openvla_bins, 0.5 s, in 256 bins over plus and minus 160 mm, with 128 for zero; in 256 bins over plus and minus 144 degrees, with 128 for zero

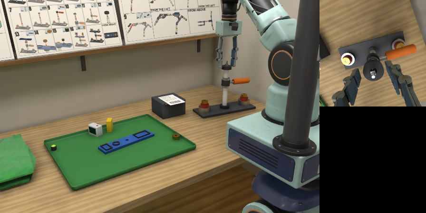R 296 -195 1410, 2 93 37, 93 -15 33, 56. Base. Camera 568, -2 -93 -36

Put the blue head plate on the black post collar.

110 106 90 128 133 130 103 128 128 128
